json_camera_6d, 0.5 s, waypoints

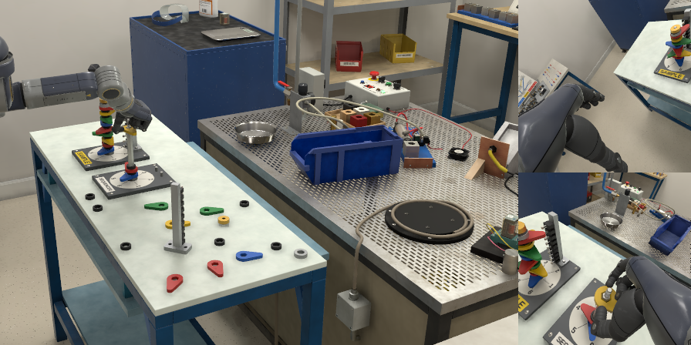R -362 -116 1998, -30 71 64, 72 -27 64, 19, tips 17 23 107, 17 70 108, 6 44 65, -10 42 58, -21 41 53. L -736 -258 1853, -2 91 41, 5 41 -91, 96, tips 15 12 123, 21 -106 124, 4 -106 125, -13 -107 122, -28 -104 102. Base. Camera 886, 2 -91 -41
{"right": {"position": [-0.362, -0.116, 1.998], "rotation": [-0.627, -0.651, 0.428, 0.719, -0.271, 0.640], "gripper": 0.019, "thumb": [0.017, 0.023, 0.107], "index": [0.017, 0.070, 0.108], "middle": [0.006, 0.044, 0.065], "ring": [-0.010, 0.042, 0.058], "little": [-0.021, 0.041, 0.053]}, "left": {"position": [-0.736, -0.258, 1.853], "rotation": [0.999, -0.004, 0.052, 0.049, 0.412, -0.910], "gripper": 0.096, "thumb": [0.015, 0.012, 0.123], "index": [0.021, -0.106, 0.124], "middle": [0.004, -0.106, 0.125], "ring": [-0.013, -0.107, 0.122], "little": [-0.028, -0.104, 0.102]}, "base": [0.000, 0.000, 0.000]}

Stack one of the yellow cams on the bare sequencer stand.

{"right": {"position": [-0.363, -0.054, 2.026], "rotation": [-0.626, -0.652, 0.428, 0.719, -0.271, 0.640], "gripper": 0.004, "thumb": [0.017, 0.026, 0.106], "index": [0.018, 0.065, 0.107], "middle": [0.006, 0.044, 0.066], "ring": [-0.010, 0.042, 0.058], "little": [-0.021, 0.041, 0.052]}, "left": {"position": [-0.736, -0.258, 1.854], "rotation": [0.999, -0.005, 0.051, 0.049, 0.412, -0.910], "gripper": 0.096, "thumb": [0.015, 0.012, 0.123], "index": [0.021, -0.106, 0.124], "middle": [0.004, -0.106, 0.125], "ring": [-0.013, -0.107, 0.122], "little": [-0.028, -0.104, 0.102]}, "base": [0.000, 0.000, 0.000]}
